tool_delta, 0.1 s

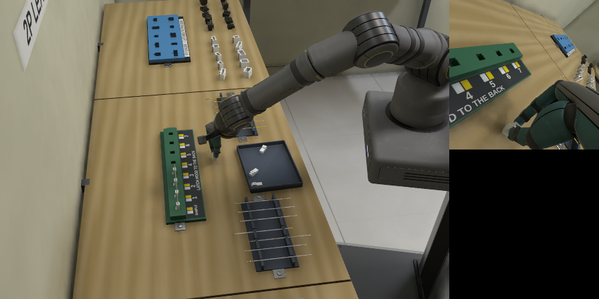R -26 819 1004, -1 100 0, -34 0 94, 0, tips 13 31 105, 14 47 106, 5 37 58. Base. Camera 1647, 0 63 78, 100 0 0

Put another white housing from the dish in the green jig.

R500500486500500499500t501507498i501494498m500500498 B500500500
